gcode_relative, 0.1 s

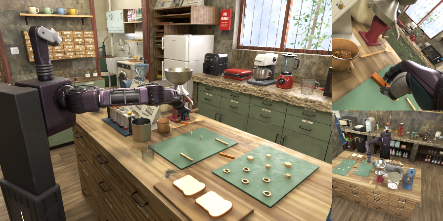R 616 -369 1022, 0 0 -100, 100 -9 0, 10, tips 13 27 104, 20 50 105, 5 49 105, -9 36 47, -18 35 43. Base. Camera -548 -911 1537, 83 46 -33, 48 -88 -1

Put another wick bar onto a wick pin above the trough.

G91 G1 X-0.5 Y-1.7 Z-0.3 A0.0 B0.0 C0.0 S0.0
M100 (base) -0.3 -0.7 0.0
